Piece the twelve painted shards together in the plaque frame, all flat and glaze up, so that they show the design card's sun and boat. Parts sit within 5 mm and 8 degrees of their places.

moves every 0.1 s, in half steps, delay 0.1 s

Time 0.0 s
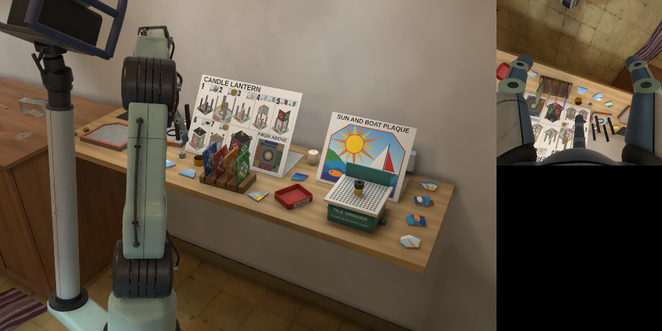C531 R438644540500600500422500563142t500418647i571541647m429541647e452578454

hold
R500496500
R500484500e499486498
R500470500e497470500
R500458500e496460498
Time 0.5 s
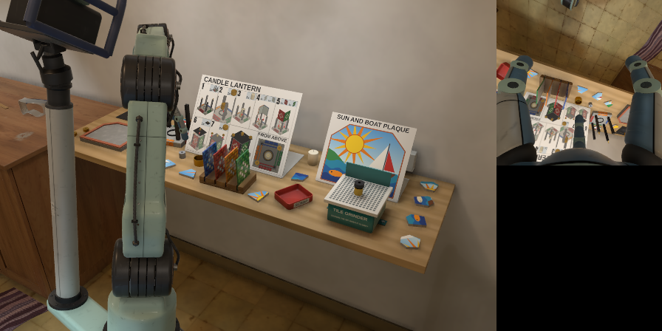C531 R438641540500600500422500563142t500418647i571541647m429541647e452577454

R500450500e497460500
R500450500e497460500
R501458502e497460500
R501460502e497460500
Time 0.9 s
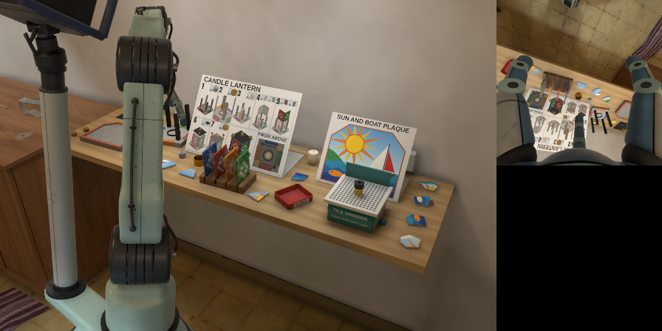C531 R438630540500600500422500563142t500418647i571541647m429541647e451568454

R500460500e499460498
R500458500e499458498
R500456500e499456498
R501458502e499454498
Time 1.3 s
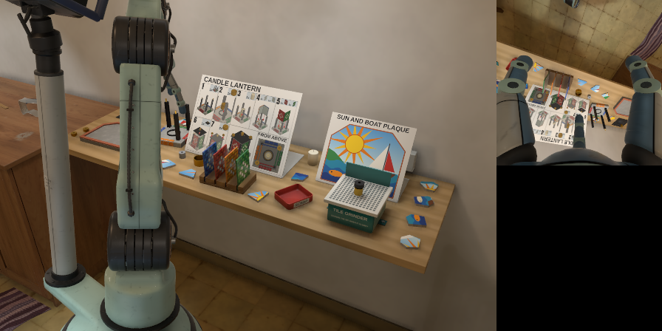C531 R438621540500600500422500563142t500418647i571541647m429541647e451559454

R501462502e499454498
R500464500e499452498
R499474498e497450500
Re498470501
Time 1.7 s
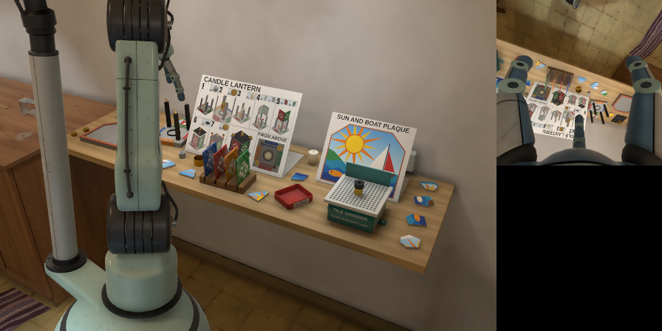C531 R438613540500600500422500563142t500418647i571541647m429541647e451549454

hold
hold
hold
hold
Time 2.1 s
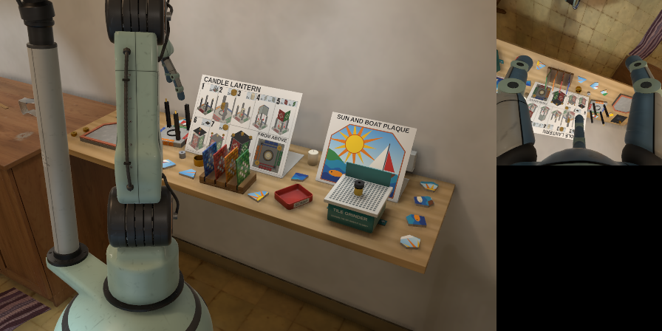C531 R438613540500600500422500563142t500418647i571541647m429541647e451545454

hold
B504500502
B514501507
B526503514
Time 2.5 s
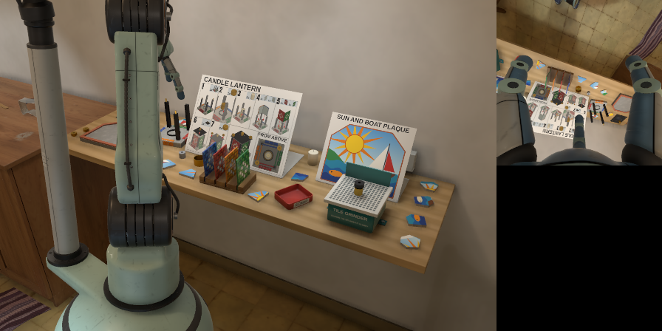C531 R438612540500600500422500563142t500418647i571541647m429541647e451545454

B538504520
B549505525
B556506529
B562507532
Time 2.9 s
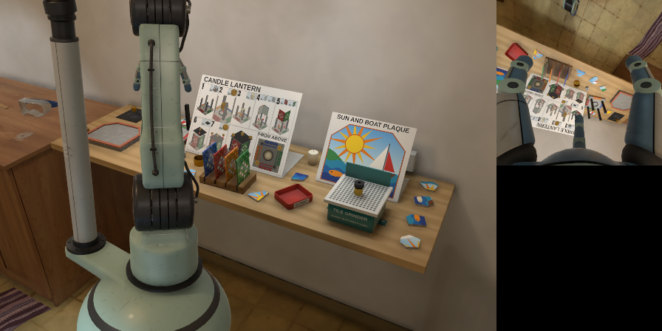C531 R441612555500600500418500558142t500418647i571541647m429541647e458545467

B563507533
B562507533
B560507532
B556506530
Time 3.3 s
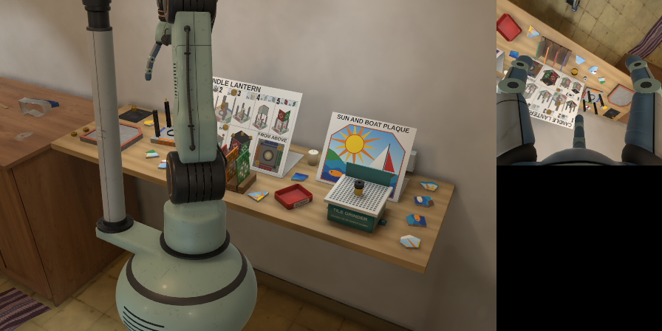C531 R443612577500600500413500549142t500418647i571541647m429541647e469545491

B548505526
B539504521
B527503514
B515501508
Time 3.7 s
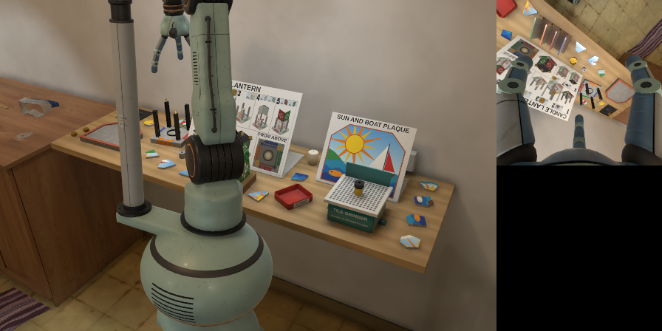C531 R443613594500600499410500543142t500418647i571541647m429541647e476545511

hold
hold
hold
hold
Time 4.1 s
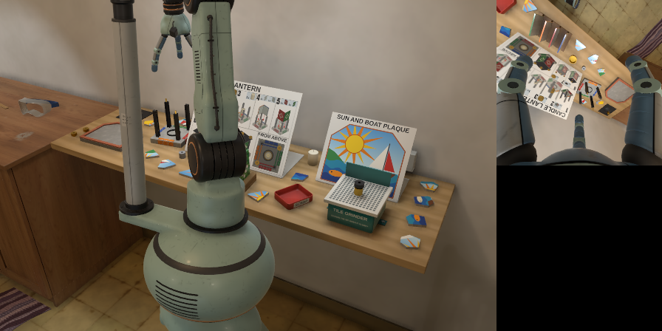C531 R443612595500600500409500542142t500418647i571541647m429541647e477545514

hold
hold
hold
hold
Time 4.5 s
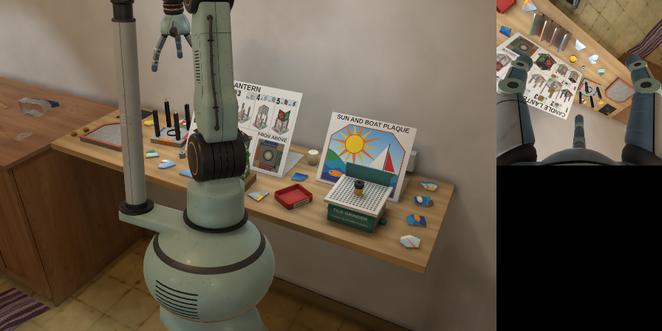C531 R443612595500600500409500542142t500418647i571541647m429541647e477545514

R519504495t500511500i491495500m509495500
R542510491t500512500i490494500m510494500
R571518483t500511500i491495500m509495500
R593522478t500507499i491495499m509495499
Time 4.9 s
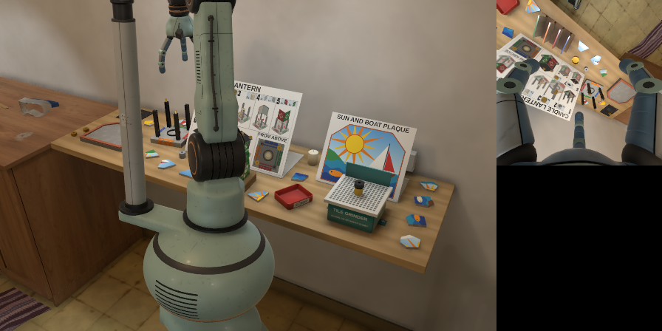C531 R449614594500600500409500542126t500429647i562536647m438536647e478545512

R608526474500498500500t500506500i491495500m509495500
R616528472502496499500t500505500i491495500m509495500
R618530470500494497500t500506500i490494500m510494500
R621530471500494497500t500507500i490494500m510494500
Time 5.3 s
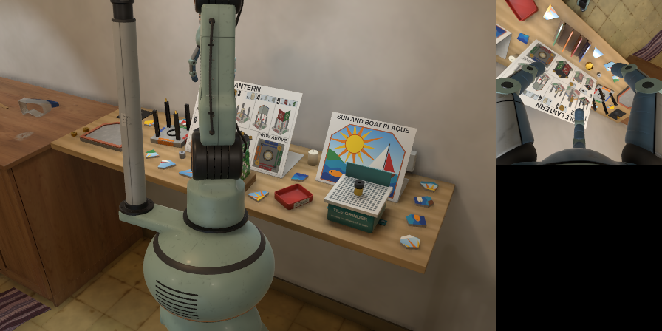C531 R473620587499600500408499540106t500436647i552530647m448530647e483543502

R619530472499494498500t500508500i490494500m510494500
R621530471500494497500t500508500i490494500m510494500
R619528472500494497500t500508500i490494500m510494500
R619528472500494497500t500508500i496498500m504498500
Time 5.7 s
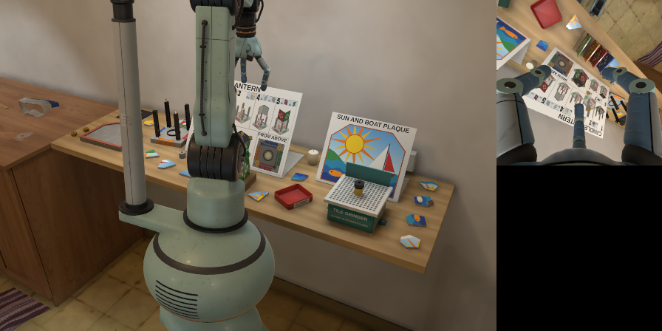C531 R499626581499600501407499536080t500446647i540523647m460523647e483542497

R621530473500494497500t500508500i496498500m504498500
R621530473499494496500t500507500i499500500m501500500
R622530472497494497500t500506499i489493497m511493497
R622530472499494498500t500504500i499499500m501499500
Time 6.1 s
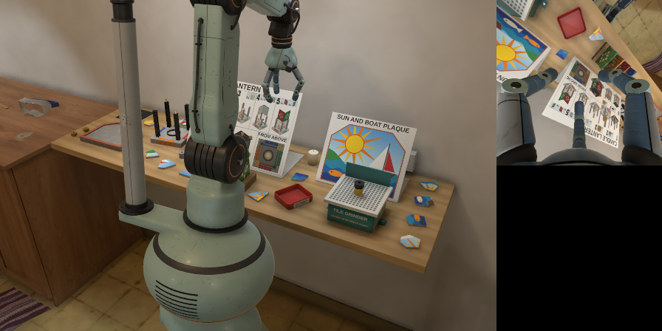C531 R525633574499600500405499532067t500456647i535520647m465520647e484543500

R622530472500494497500t500505499i495497499m505497499
R622530472499494496500t500503500i504503501m496503501
R623530474499492496500
R621530473500492497500
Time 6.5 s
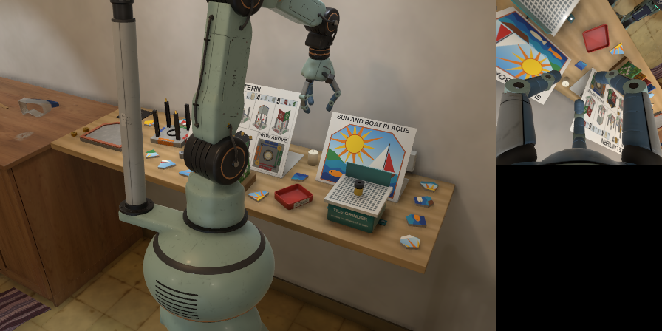C531 R551639567499600500404499527059t500461646i532518646m468518646e492545509

R621530473500494497500
R622530472499494498500
R623530474499494498500
R625532472500494497500
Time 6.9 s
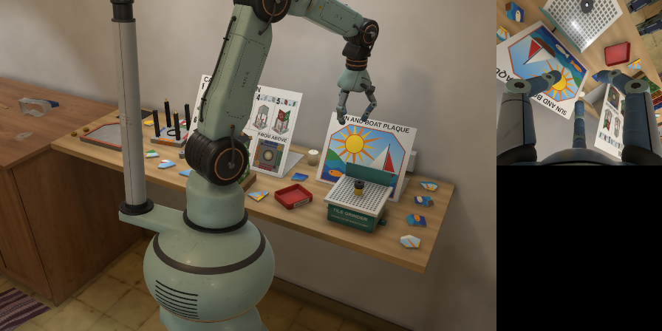C531 R577646561499600500403499522062t500461646i534520647m466520647e506550516

R625532472500494497500
R621530473500494497500
R619532475500494497500
R621538473500494497500
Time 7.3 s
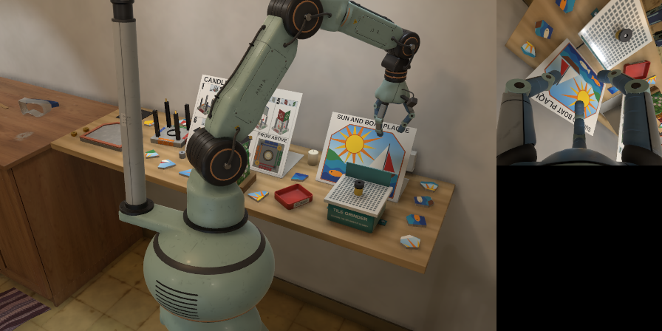C531 R603652554499600500402499518062t500461646i534520647m466520647e525560519

R615552476499494498500
R606570478499494498500
R587588483500494497500
R568602485
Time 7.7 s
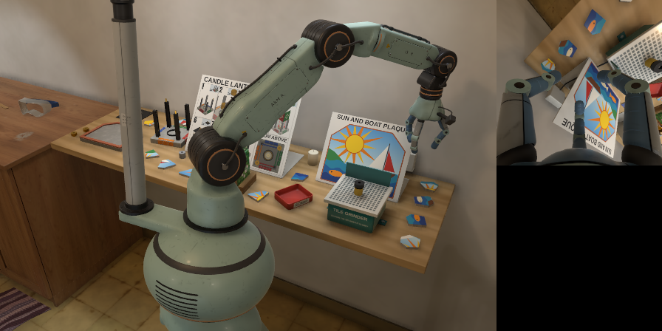C531 R627665548499600500401499514062t500461646i534520647m466520647e545578520

R548612492500498497500
R529614497
R511602501
R503582503
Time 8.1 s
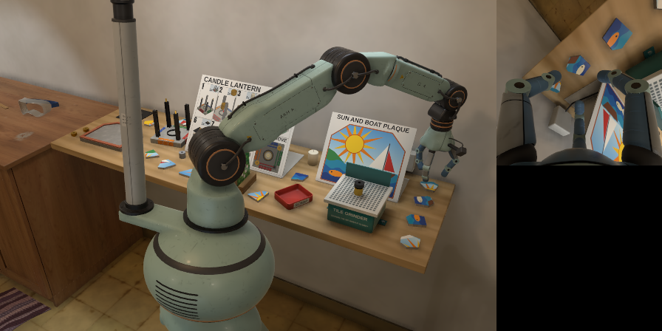C531 R635688546499600500401499512062t500461646i534520647m466520647e556594521

R501560502
R500538500
R498520501
hold
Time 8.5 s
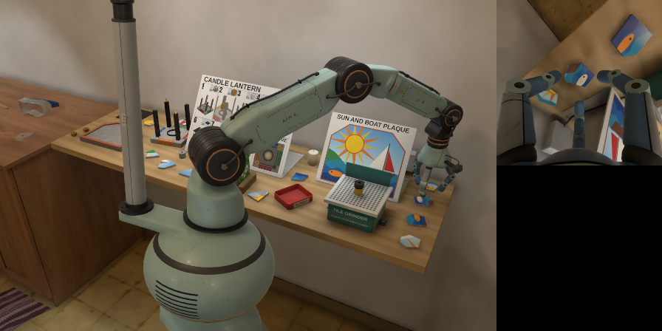C531 R635700546500600500401500512062t500461646i534520647m466520647e559601522

hold
hold
hold
R501504504
R501508507
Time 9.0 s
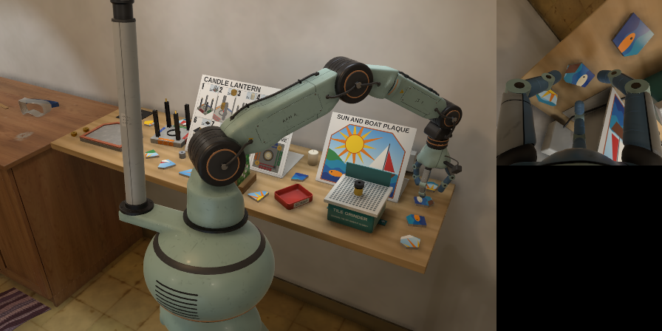C531 R635700546500600500401500512062t500461646i534520647m466520647e559601522

R499516506
R501522502
R500532500
R500538500
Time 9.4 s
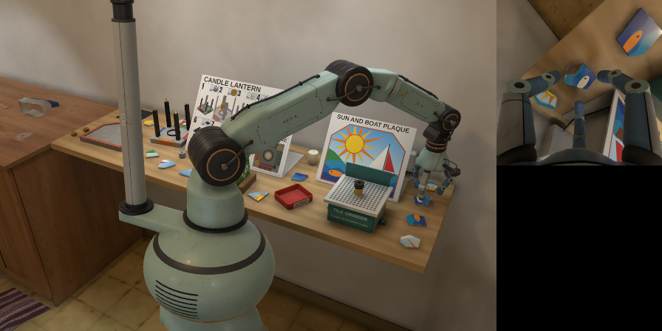C531 R635704547500600500401500512062t500461646i534520647m466520647e560603523

R500532500
R500522500
R500512500
hold
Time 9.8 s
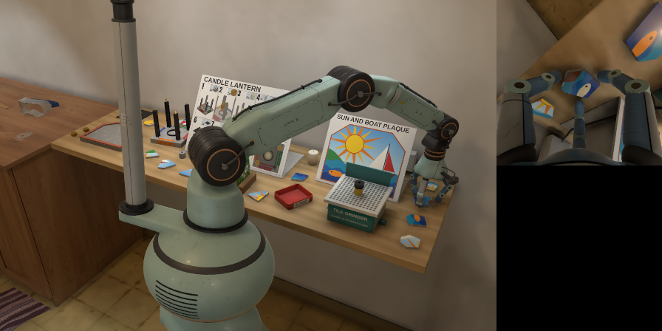C531 R635710547500600500401500512062t500461646i534520647m466520647e561607523

hold
Rt500505500i495497500m505497500
Rt500511500i490494500m510494500
Rt500511500i490494500m510494500
Rt500511500i490494500m510494500
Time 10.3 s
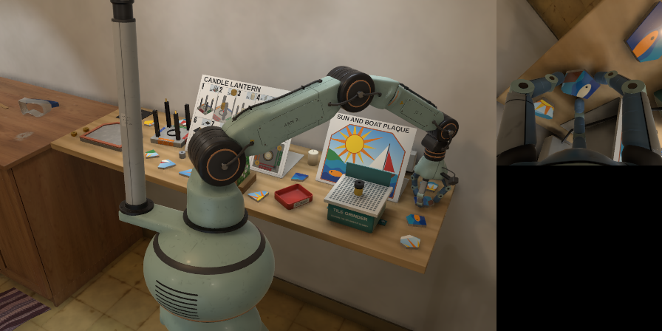C531 R635710547500600500401500512048t500468646i528516647m472516647e561607523

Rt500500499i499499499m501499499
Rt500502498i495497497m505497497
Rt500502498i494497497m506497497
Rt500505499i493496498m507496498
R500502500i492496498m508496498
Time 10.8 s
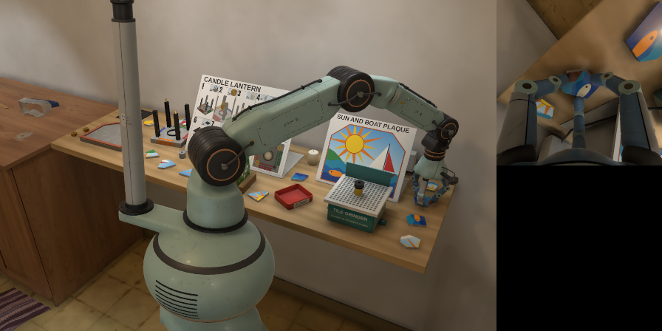C531 R635710547500600500401500512039t500473645i525514646m475513646e561607523

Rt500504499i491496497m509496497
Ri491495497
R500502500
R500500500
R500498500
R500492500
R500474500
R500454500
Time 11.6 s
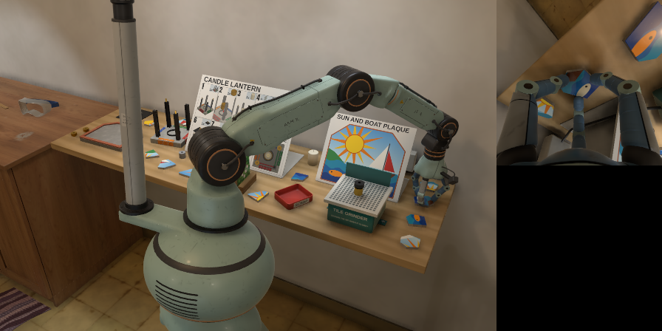C531 R635709547500600500401500512039t500473645i525513646m475513646e561607523

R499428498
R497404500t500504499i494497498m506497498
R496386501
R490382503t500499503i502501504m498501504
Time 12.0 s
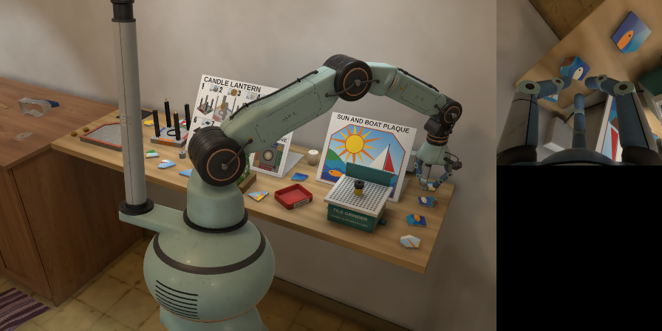C531 R635694547501600500401501512023t500478644i516509643m484510643e558598522

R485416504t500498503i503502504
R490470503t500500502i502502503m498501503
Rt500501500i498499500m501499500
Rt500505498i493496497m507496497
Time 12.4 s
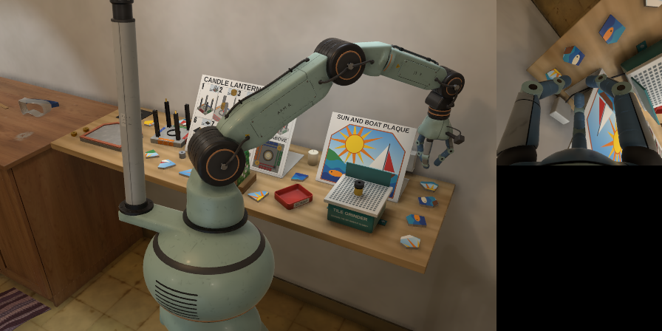C531 R633677548501600500401501512026t500477646i518510647m482511647e553589521

Rt500501500i500501500m501500500
Rt500495501i507504501m494504501
R506508498t500482501i519511501m481511501
R513520497t500482501i518510501m482510501
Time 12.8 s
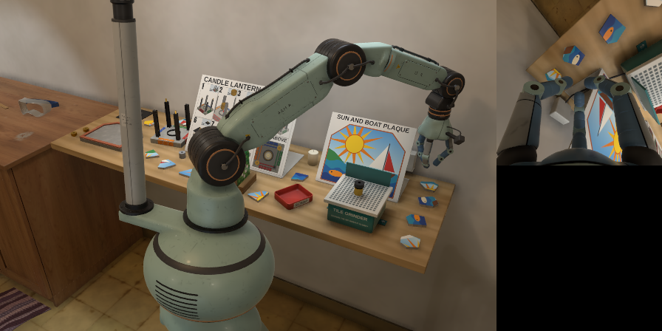C531 R633677548500600500401500512023t500479646i517510646m484510646e553589521

R517536496
R517550496500498500500t500495500
R516564497
R513572497500498500500
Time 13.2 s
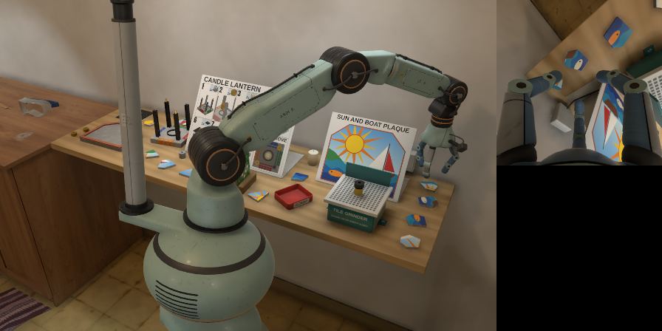C531 R636684547500600500401500512061t500461647i533519647m467519647e557596521

R509570498
R504566499502498499500
R503554500
R502544499499498498500
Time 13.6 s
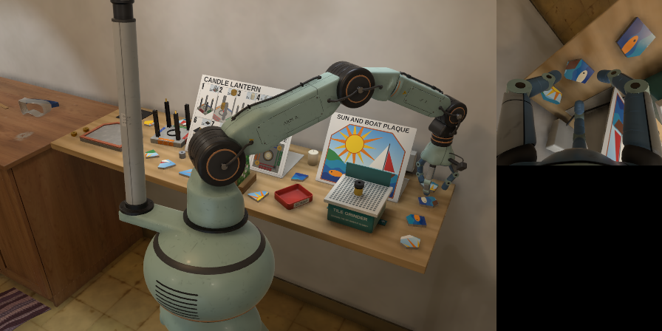C531 R638700546499600500401499510062t500461647i534520647m466520647e561605522

R500532500
R501522502
R500512500
hold
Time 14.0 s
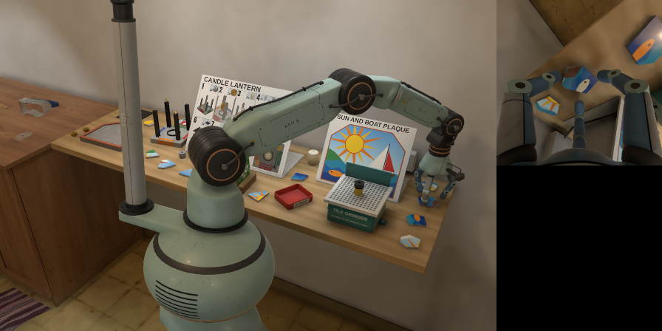C531 R638707546500600500400500509062t500461647i534520647m466520647e562609522

hold
hold
hold
R502510499t500511500i490494500m510494500
R503518497t500512500i489494500m511494500
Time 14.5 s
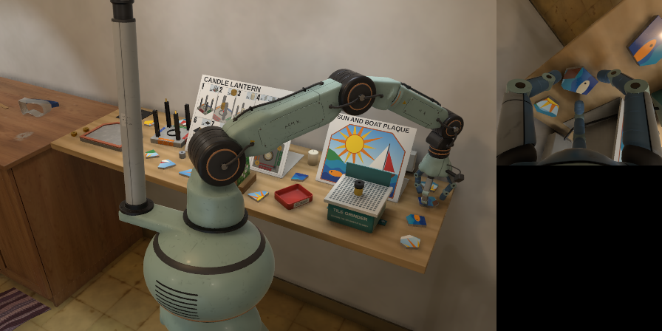C531 R638708546500600500400500509062t500461647i534520647m466520647e562609522

Rt500513500i489493500m511493500
R501504502t500506499i495497499m505497499
Rt500503498i496498497m505497497
Rt500507498i490494496m511494496
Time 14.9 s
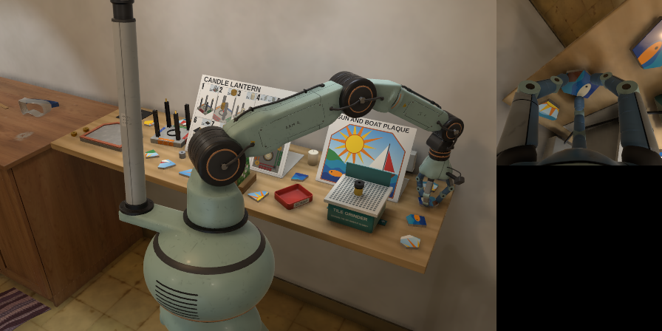C531 R639709546500600500400500509039t500474647i524514647m475514648e563611522

R500502500t500508498i488494496m512493496
R500500500m513493496
R500498500t500508497
R500492500
R499476498t500506498i491495497m510495497
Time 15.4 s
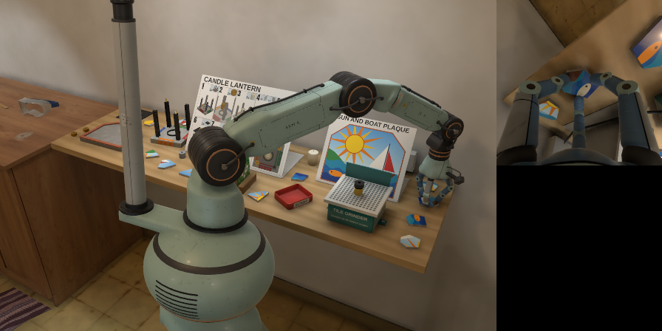C531 R639709546500600500400500509038t500474647i524513647m475514647e562611522

R499456498
R497428500
R496406501
R491390502
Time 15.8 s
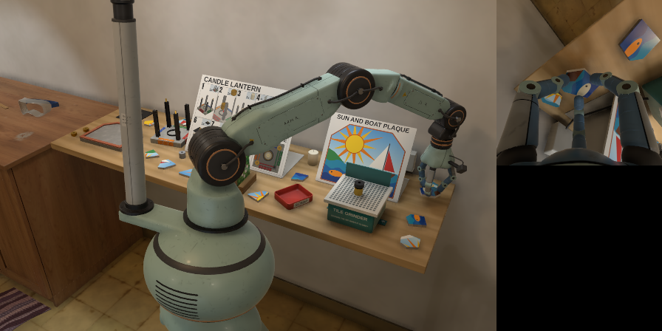C531 R638697546500600500400500509038t500474647i524513647m476513648e561605522

R483384504
R459396513
R434422523t500507498i489495496m511494496
R407456532t500508497i488494495m512494495
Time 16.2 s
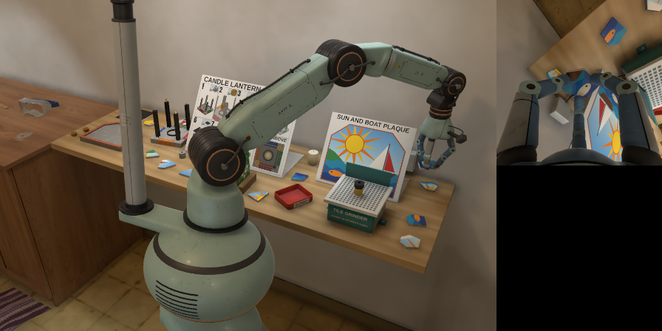C531 R632675548501600500400501510038t500474647i524513647m476513648e554590521

R391486538
R381498541m513494495
R384500541
R381500541
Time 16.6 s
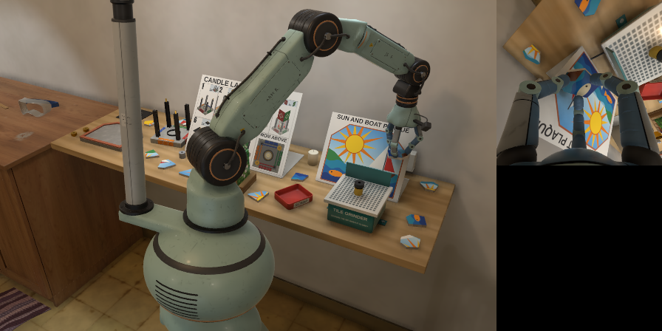C531 R609671557501600500400501510038t500475647i524514647m475513648e538572524

R381500541
R382500540
R382500540
R385500540
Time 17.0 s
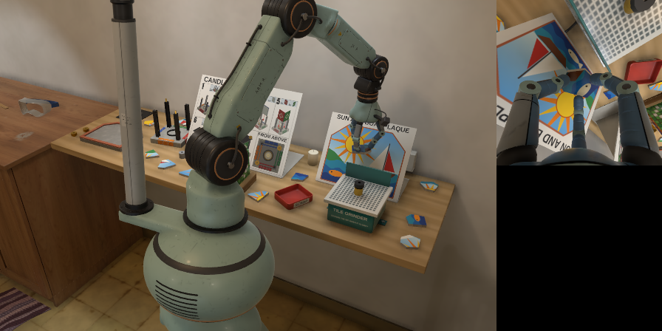C531 R583671566501600499400501509038t500475647i524514647m475513648e523561526

R384500541
R384500541
R381500541
R381500541
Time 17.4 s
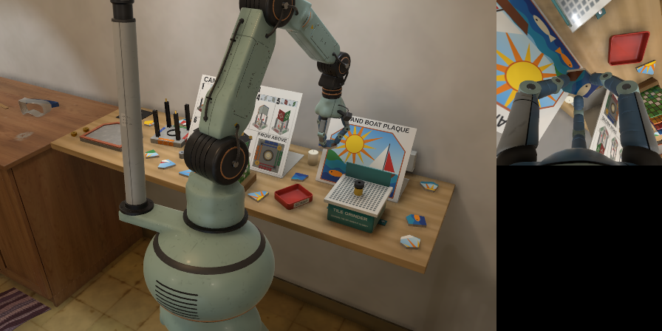C531 R558671575501600499400501509038t500475647i524514647m475513648e510555526

R385500540
R390500539503500503500
R397502535
R412506531
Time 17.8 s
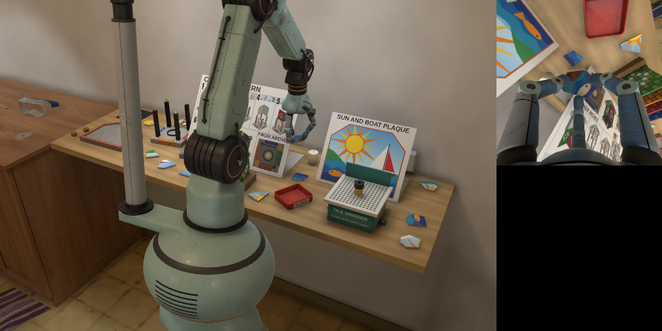C531 R533671584501600500400501509038t500475647i524514647m475513648e499552526

R431514526
R460522517
R484524508t500507498i489494496m511495496
R495516504t500506498i490495497m510496496
